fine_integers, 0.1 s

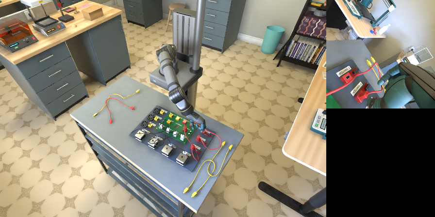R 449 487 948, 9 10 -99, -16 98 9, 20, tips 13 16 104, 13 62 105, 5 37 65. Base. Camera 1003 756 1758, -51 -45 -73, -62 78 -5
44927,48722,94755,-2312,30265,1481,2041,1264,1633,10407,1287,6175,10512,508,3693,6470,0,0,0

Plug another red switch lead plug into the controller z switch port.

45617,44603,97403,-919,30415,1086,2072,1260,1608,10401,1250,6239,10507,505,3701,6330,-3,-12,1
